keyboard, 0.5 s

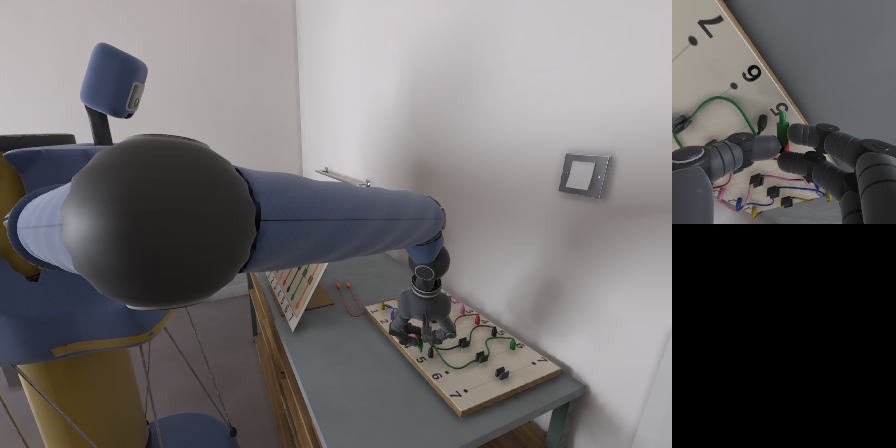R 196 491 648, 8 93 35, -97 0 24, 1, tips 0 -16 159, 15 12 160, -15 5 159. Base. Camera 566, 0 29 96, 100 1 0

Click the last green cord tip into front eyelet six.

> d26 f11 s10 i14 q25 x1
